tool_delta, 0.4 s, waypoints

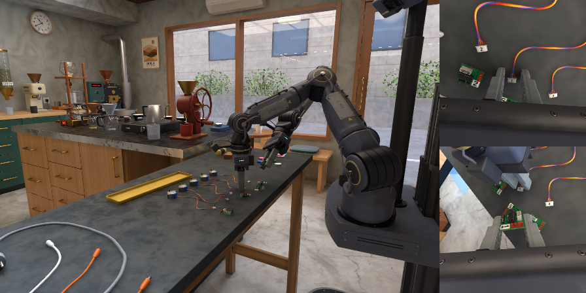R 167 273 956, -48 69 -54, -34 42 84, 31. L 74 336 910, 3 100 0, 1 0 100, 24. Camera 349, 0 21 98, 100 0 0

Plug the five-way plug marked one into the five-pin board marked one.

R500500500500500500490 L500500500500500499485
